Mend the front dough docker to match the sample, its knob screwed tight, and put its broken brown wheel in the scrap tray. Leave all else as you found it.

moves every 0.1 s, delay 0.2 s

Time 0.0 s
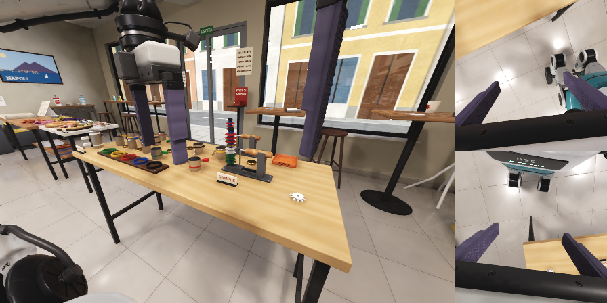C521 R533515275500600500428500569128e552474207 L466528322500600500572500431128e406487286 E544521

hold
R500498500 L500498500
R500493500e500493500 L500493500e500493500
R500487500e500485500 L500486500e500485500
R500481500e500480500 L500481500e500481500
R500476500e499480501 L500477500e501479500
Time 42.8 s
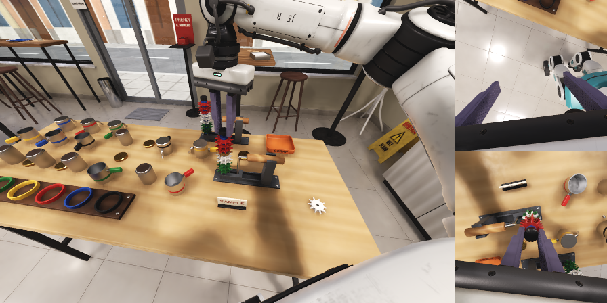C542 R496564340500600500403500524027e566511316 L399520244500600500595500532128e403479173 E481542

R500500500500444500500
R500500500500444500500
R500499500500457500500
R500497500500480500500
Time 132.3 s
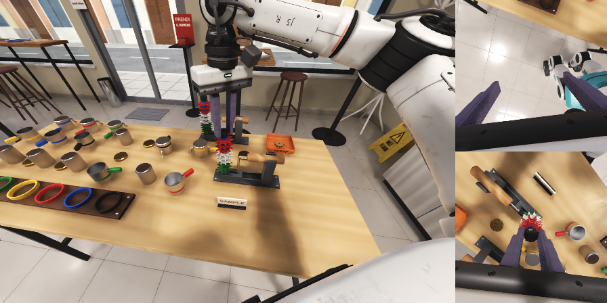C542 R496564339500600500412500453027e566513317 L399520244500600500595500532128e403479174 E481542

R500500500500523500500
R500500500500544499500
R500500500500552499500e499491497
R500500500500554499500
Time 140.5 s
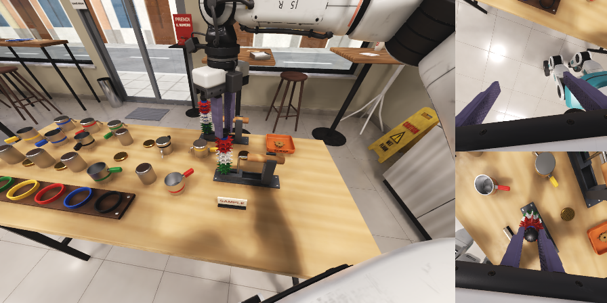C542 R496565339500600500578500563027e566501312 L399520244500600500595500532128e403479174 E481542

R500500500500554500500
R500500500500554500500
R500500500500554500500
R500500500500554499500e494487492
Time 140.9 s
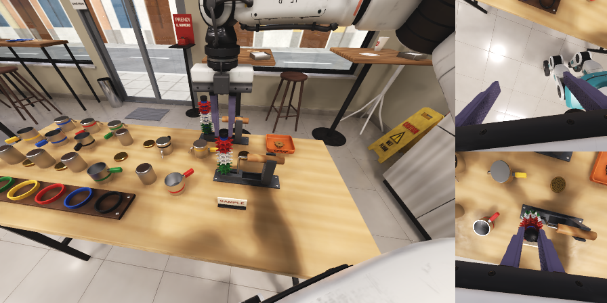C542 R496565339499600500597501475027e565496309 L399520244500600500595500532128e403479173 E481542

R500500500500555499500
R500500500499555499500
R500500499499550500500
R500500499499531500500
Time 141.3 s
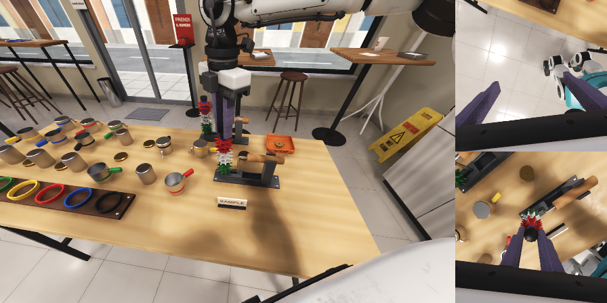C542 R496565339499600500555501416027e564492306 L399520244500600500595500532128e403479174 E481542

R500501499500511499500
hold
R501501500
R501500500499503500500
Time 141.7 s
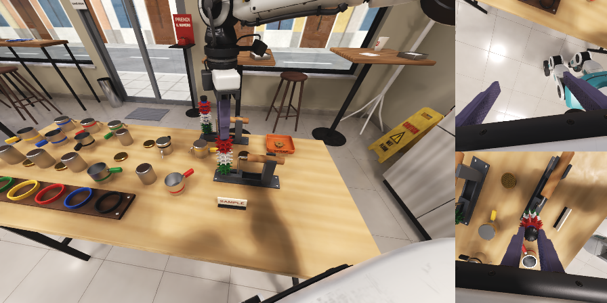C542 R496565339500600500520500402026e562489304 L399520244500600500595500532128e403479173 E481542

R501501500499517500500
R501501500500530500500
R501500499500522500500
hold
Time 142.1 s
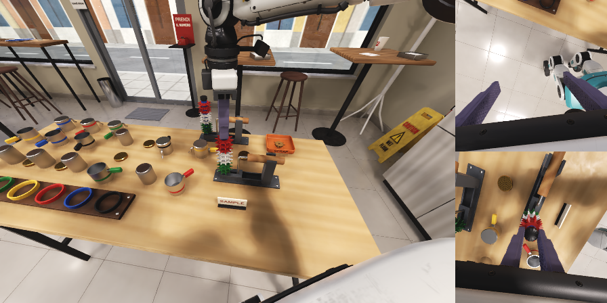C542 R496565339500600500503500400026e562489304 L399520244500600500595500532128e403479173 E481542

R500500499
hold
R500500499499502500524
hold
hold
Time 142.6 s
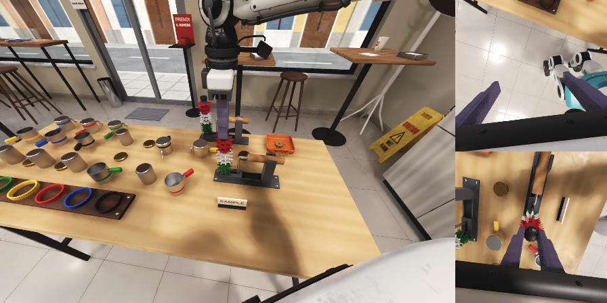C542 R496565339500600500491500400026e562488303 L399520244500600500595500532128e403479173 E481542

R500500500
R500499501
R500492500
R500483499e497493493
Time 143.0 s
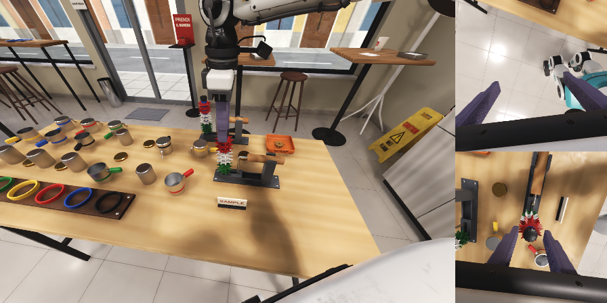C542 R496565339500600500490500400050e562488303 L399520244500600500595500532128e403479173 E481542

R500474498500498500500e497490491
R500469494501495500510e499491492
R501471485500489500500e505491491
R502477476500481500522e509491491
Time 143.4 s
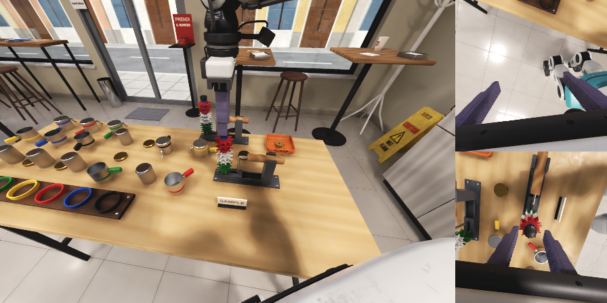C542 R496558339500600500491499400050e561485300 L399520244500600500595500532128e403479174 E481542

R502483466500474500500e514492491
R503487459500469500518
R503489458500468499500
R503490461500470499505
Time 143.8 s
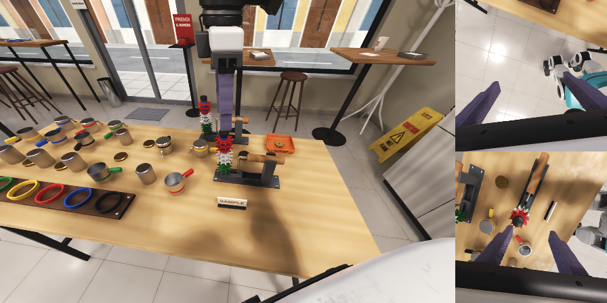C542 R497547328499600500519500402072e565481296 L399520244500600500595500532128e403479174 E481542

R502493470499477500500
R502495480499485500500
R501498490499492500500
hold
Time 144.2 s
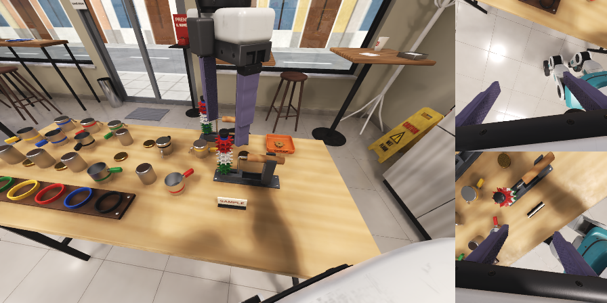C542 R498543311500600501561501421090e572480293 L399520244500600500595500532128e403479174 E481542

R499500500
hold
hold
hold
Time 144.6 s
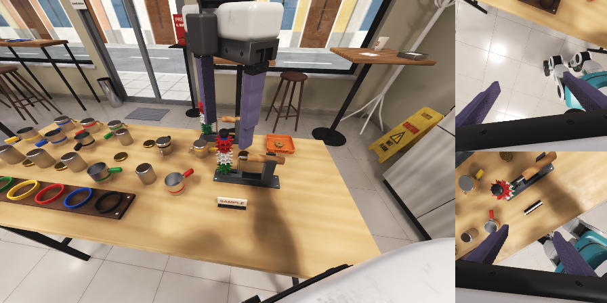C542 R498542309500600500564500424090e572480293 L399520244500600500595500532128e403479173 E481542

hold
hold
hold
hold
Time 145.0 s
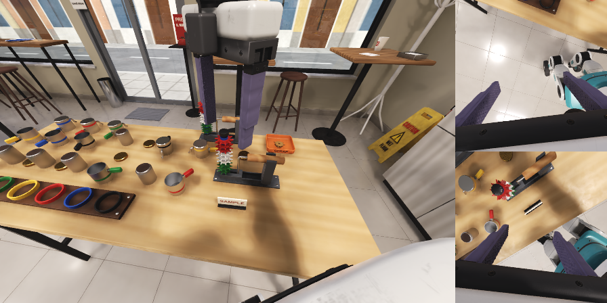C542 R498542309500600500564500423090e572480293 L399520244500600500595500532128e403479173 E481542

hold
hold
hold
hold
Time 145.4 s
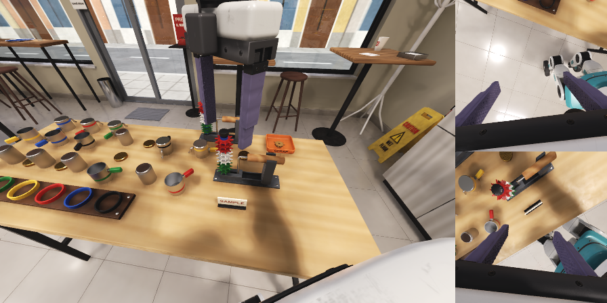C542 R498542309500600500564500423090e572480293 L399520244500600500595500532128e403479173 E481542

done
